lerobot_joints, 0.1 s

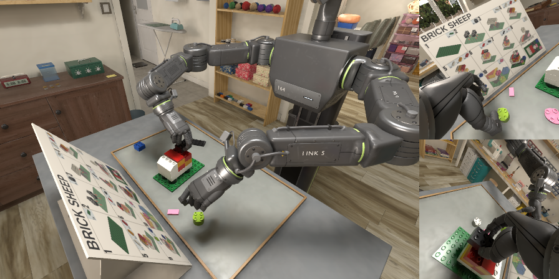R joints 90 28 -93 61 127 -75 -74, 587 -102 119, 0 0 -100, -20 98 0, 26, tips 13 20 104, 20 58 105, 6 58 105, -8 34 48, -18 34 43. L joints 87 32 -93 75 76 -46 46, 668 98 107, -4 -29 -96, -99 14 0, 27, tips 13 -12 91, 13 -67 92, 6 -36 62, -9 -34 55, -18 -32 50. Torso joints 715. Base. Camera 864 376 535, -52 -62 -59, -77 63 1
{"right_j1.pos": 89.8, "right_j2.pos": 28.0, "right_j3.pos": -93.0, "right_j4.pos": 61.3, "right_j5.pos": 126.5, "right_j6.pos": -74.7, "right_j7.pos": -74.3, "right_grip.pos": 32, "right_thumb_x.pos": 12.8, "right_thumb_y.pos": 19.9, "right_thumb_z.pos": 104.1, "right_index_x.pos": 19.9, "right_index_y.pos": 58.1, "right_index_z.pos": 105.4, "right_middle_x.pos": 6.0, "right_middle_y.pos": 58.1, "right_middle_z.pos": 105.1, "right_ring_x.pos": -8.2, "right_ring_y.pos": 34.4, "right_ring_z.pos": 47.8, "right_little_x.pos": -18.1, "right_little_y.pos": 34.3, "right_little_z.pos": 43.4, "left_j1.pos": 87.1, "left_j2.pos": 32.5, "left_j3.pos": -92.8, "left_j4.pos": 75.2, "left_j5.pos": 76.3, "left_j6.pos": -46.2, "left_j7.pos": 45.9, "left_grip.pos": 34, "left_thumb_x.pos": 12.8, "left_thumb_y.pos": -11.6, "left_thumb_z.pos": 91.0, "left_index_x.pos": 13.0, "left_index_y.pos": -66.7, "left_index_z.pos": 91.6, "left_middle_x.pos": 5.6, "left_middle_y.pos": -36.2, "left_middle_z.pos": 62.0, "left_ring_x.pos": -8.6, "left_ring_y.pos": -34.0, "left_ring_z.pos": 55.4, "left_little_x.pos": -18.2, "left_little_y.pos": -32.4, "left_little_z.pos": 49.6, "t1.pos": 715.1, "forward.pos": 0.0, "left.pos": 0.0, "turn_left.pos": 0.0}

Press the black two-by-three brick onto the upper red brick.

{"right_j1.pos": 89.4, "right_j2.pos": 27.1, "right_j3.pos": -92.8, "right_j4.pos": 59.7, "right_j5.pos": 126.7, "right_j6.pos": -75.8, "right_j7.pos": -75.9, "right_grip.pos": 14, "right_thumb_x.pos": 15.8, "right_thumb_y.pos": 49.4, "right_thumb_z.pos": 92.5, "right_index_x.pos": 17.9, "right_index_y.pos": 41.7, "right_index_z.pos": 100.2, "right_middle_x.pos": 4.6, "right_middle_y.pos": 42.6, "right_middle_z.pos": 98.8, "right_ring_x.pos": -8.3, "right_ring_y.pos": 34.1, "right_ring_z.pos": 48.3, "right_little_x.pos": -17.8, "right_little_y.pos": 34.3, "right_little_z.pos": 43.4, "left_j1.pos": 87.1, "left_j2.pos": 32.5, "left_j3.pos": -92.8, "left_j4.pos": 75.2, "left_j5.pos": 76.4, "left_j6.pos": -46.2, "left_j7.pos": 45.9, "left_grip.pos": 34, "left_thumb_x.pos": 12.8, "left_thumb_y.pos": -11.6, "left_thumb_z.pos": 91.0, "left_index_x.pos": 12.6, "left_index_y.pos": -66.7, "left_index_z.pos": 91.2, "left_middle_x.pos": 5.6, "left_middle_y.pos": -36.3, "left_middle_z.pos": 62.2, "left_ring_x.pos": -8.7, "left_ring_y.pos": -34.1, "left_ring_z.pos": 55.0, "left_little_x.pos": -17.6, "left_little_y.pos": -32.5, "left_little_z.pos": 49.1, "t1.pos": 715.0, "forward.pos": 0.1, "left.pos": 0.0, "turn_left.pos": 0.0}
